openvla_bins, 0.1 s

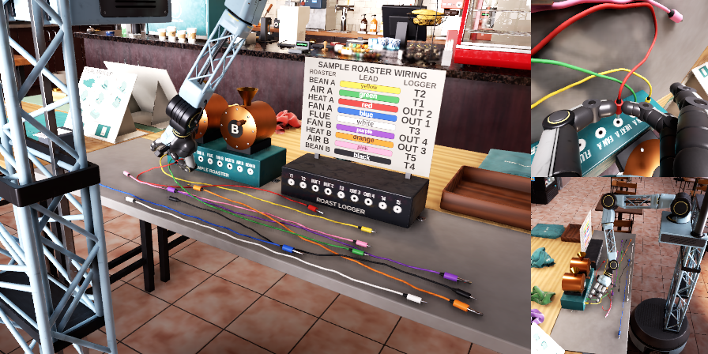R -298 -55 1595, -23 49 84, -68 -70 22, 6, tips 0 -17 159, 30 93 177, 0 13 161, -30 93 177. Base. Camera 586, 3 -93 -36

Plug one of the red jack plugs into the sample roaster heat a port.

128 128 128 128 128 128 0 128 128 128 128 128 128 128 128 128 128 128 128 128 128 128
